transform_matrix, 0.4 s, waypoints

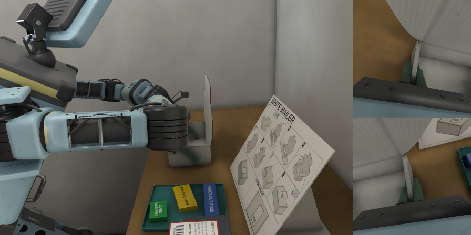R 543 -64 28, 59 -17 -79, -29 -96 -1, 8. L 611 136 32, 62 -19 -76, -29 -96 1, 9. Base. Camera 270 -930 497, 24 91 -33, 96 -28 -9
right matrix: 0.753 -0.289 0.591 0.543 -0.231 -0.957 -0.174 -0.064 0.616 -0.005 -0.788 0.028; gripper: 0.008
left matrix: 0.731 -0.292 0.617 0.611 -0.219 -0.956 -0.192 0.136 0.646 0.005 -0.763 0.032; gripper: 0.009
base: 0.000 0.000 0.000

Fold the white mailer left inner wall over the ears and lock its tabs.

right matrix: 0.743 -0.283 0.607 0.543 -0.221 -0.959 -0.178 -0.066 0.632 -0.002 -0.775 0.013; gripper: 0.000
left matrix: 0.738 -0.291 0.608 0.613 -0.222 -0.957 -0.187 0.136 0.637 0.003 -0.771 0.010
